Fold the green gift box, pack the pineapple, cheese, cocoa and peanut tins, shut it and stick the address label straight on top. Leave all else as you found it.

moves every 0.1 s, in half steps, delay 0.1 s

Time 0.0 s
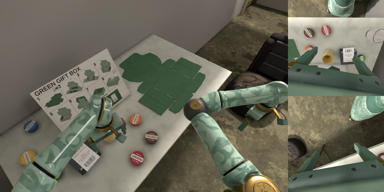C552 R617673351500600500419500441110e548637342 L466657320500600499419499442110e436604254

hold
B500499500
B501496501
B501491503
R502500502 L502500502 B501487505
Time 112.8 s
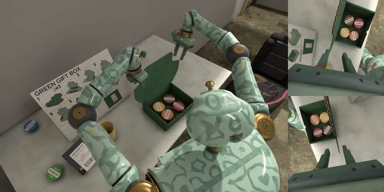C552 R547661451482597484432500574040e599618402 L493661395513598517573502431040e447621326

L500500498502502500500
hold
hold
R494524497498500500500 L505524507498500500500
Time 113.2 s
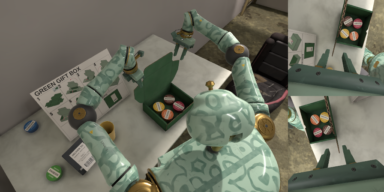C552 R547661451482597484432500574040e599618402 L490662398518597517567500426040e447622326

R491548491498500498500 L512550513496500498500
R491560489 L516562512498500500500
R492554487502500502500 L513556509502500502500
R495532489 L508534501
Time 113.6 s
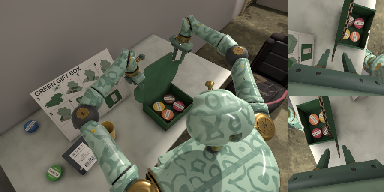C552 R545669450483597483432501574040e600622403 L492671400519597515567499426040e448627328

R499510494
hold
R500498500500500500460 L500498500500500500460
hold
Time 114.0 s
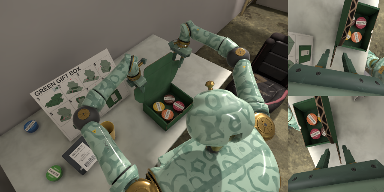C552 R544674449482597484432500574040e603624404 L493675400518597516567500426040e448629329

hold
hold
hold
hold
hold
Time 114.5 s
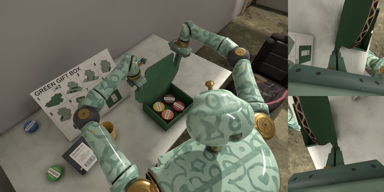C552 R544674449482597484432500574003e603624404 L493675401518597516567500426002e448629329

hold
R502498498
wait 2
R507498491502518502500 L505500491504482502500
R512498484505534505500 L513500486506464503500
R514500482503540506500 L515500486506458503500
R510498485500540504500 L513500488504460502500
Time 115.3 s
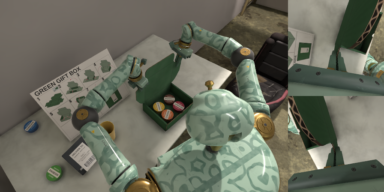C552 R546674447479597489442497582003e610624403 L495675399514597520576502435002e447629328

R508498485500542504500 L511500491504460502500
R508500485501542506500 L511500491504460502500
R508500483501540506500 L513500490504458502500
R506500485500540504500 L513500490504458500500
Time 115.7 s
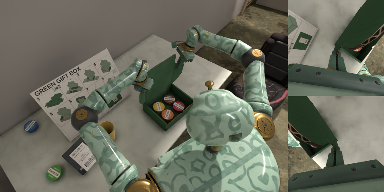C552 R548674444473596498469494595003e620625402 L497675397506596527592506460002e447628328

R504500485498540504500 L513500492504460500500
R504500485499542506500e527498491 L513502492504458500500
R504500483499542506500 L515502494506458499500
R504500483499540506500 L515502494504460500500
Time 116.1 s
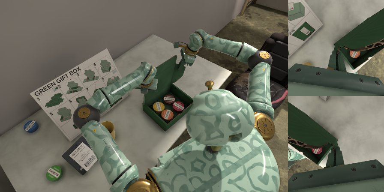C552 R549674442470595507499493600003e627625400 L500676396497595531599507490002e449627329

R502500486499540506500 L514502496504460500500
R500500486499540506500 L514502496506460499500e522502516
R500500484499540506500 L514502496506460499500e522502516
R500500484499540506500 L516502498506460497500e524500515
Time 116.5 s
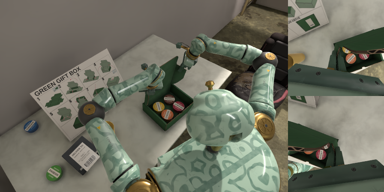C552 R549675439469594515526493596003e632626398 L502676395488594533598507517002e453627332

R498500486499540506500e506502497 L514502498506460497500e526500515
R498500486497540506500e504496498 L514502500506460497500
R498500486497540508500 L514502500506462497500
R498500486497540508500 L514502500508462497500
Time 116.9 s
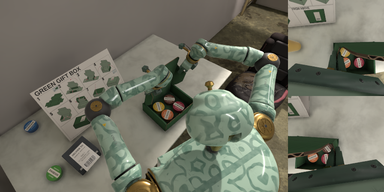C552 R549675436470592524553495584003e634626397 L505676395479592532589504546002e458626335

R496500486497540508500 L512502501508460497500
R495500489497536506500 L510502501506464497500
R497500492498522504500 L508502501504478498500
R500498496498508502500
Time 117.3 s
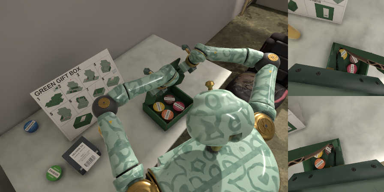C552 R548676434473591533578501562003e634626397 L508677396470591530569499572002e464626338

R500498498
hold
R502500496500500502500 L502502498502502500500
R511506487509498507500 L509508487509506507500
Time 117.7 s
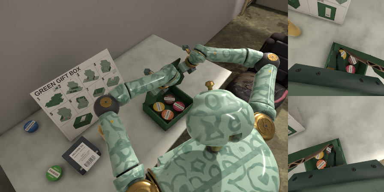C552 R548676433473590533580502559003e634626397 L508677396469591529566498575002e465626339

R523512475518494514500 L517514476516510516500
R529518470522496520500 L523518471520506520500e523478503
R525520471522500520500 L525520471520502520500e537470506
R523522473520500520500 L523524473522500520500e547466507
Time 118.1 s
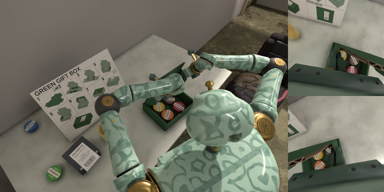C552 R552678430466584542579502562003e644632393 L511679392463585539570497572002e467623339

R521524475520500520500 L523526475522500520500e561468509
R521526475520500518500 L523528475522500520500e568476510
R515526476518498516500 L517528476520500520500
R492516485509494511500 L501518478511494511500
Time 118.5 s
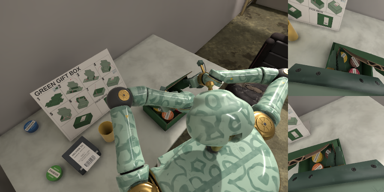C552 R557684424452566557579504562003e655640385 L516685386450567554571496571003e480617341

R465504492502490504500 L482508480502488504500
R437500497498482498500 L461502476500484500500e491486493
R419498497498478498500 L450502472498480498500e489480489
R413500494498476498500 L448502468498476498500
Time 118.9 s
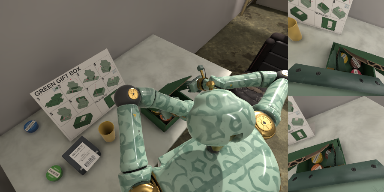C552 R551686422444561557574504568003e653641387 L513687382442561554566495575002e484615341

R413498494500476500500e435484544 L450502470500476500500
R429498494500480500500 L459502477500482500500
R447498494500486498500 L470500483500486500500
R471498493500492498500 L485500490
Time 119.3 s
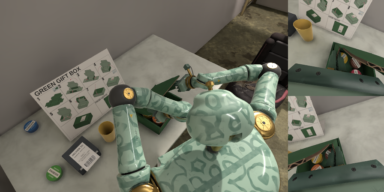C552 R534686422436561547562504578003e641639396 L503687375434561544553495585002e480613339

hold
L500500500
hold
R500498498500500500500
hold
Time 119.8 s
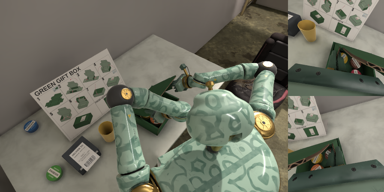C552 R531686421435561545560504580003e638638397 L501687374433561542550496587002e478612339

hold
hold
R500498498
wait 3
R500498500500500500527
hold
hold
R500500500
